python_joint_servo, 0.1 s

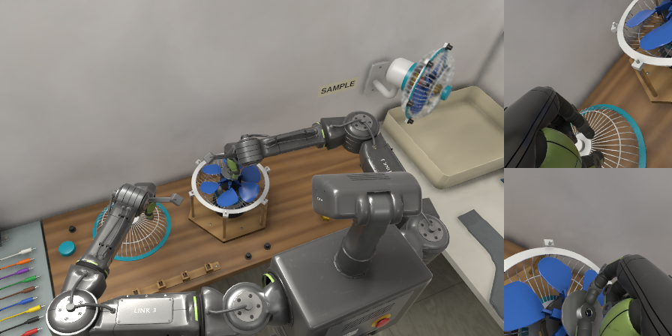R joints 98 8 -98 90 60 -84 96, 530 44 178, 1 3 -100, 98 -18 1, 9, tips 17 28 107, 20 59 109, 6 45 63, -10 43 56, -22 41 51. L joints 105 75 -105 114 79 -52 23, 477 307 173, 0 0 -100, -94 35 0, 7, tips 15 -31 124, 15 -63 126, 7 -43 74, -10 -40 66, -22 -39 60. Torso joints 404. Base. Camera -281 403 1222, 58 -31 -76, -41 -91 6
right.servo_j([1.714, 0.141, -1.708, 1.569, 1.054, -1.466, 1.676])
right.gripper.move(0.009)
right.move_thumb(0.017, 0.028, 0.107)
right.move_index(0.020, 0.059, 0.109)
right.move_middle(0.006, 0.045, 0.063)
right.move_ring(-0.010, 0.043, 0.056)
right.move_little(-0.022, 0.041, 0.051)
left.servo_j([1.828, 1.307, -1.840, 1.985, 1.384, -0.916, 0.399])
left.gripper.move(0.007)
left.move_thumb(0.015, -0.031, 0.124)
left.move_index(0.015, -0.063, 0.126)
left.move_middle(0.007, -0.043, 0.074)
left.move_ring(-0.010, -0.040, 0.066)
left.move_little(-0.022, -0.039, 0.060)
torso.move(0.404)
base.move(0.000, 0.000, 0.000)

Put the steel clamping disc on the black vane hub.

right.servo_j([1.705, 0.139, -1.714, 1.570, 1.044, -1.463, 1.682])
right.gripper.move(0.000)
right.move_thumb(0.016, 0.032, 0.103)
right.move_index(0.021, 0.048, 0.103)
right.move_little(-0.021, 0.040, 0.052)
left.gripper.move(0.008)
left.move_middle(0.006, -0.044, 0.073)
left.move_little(-0.021, -0.039, 0.060)
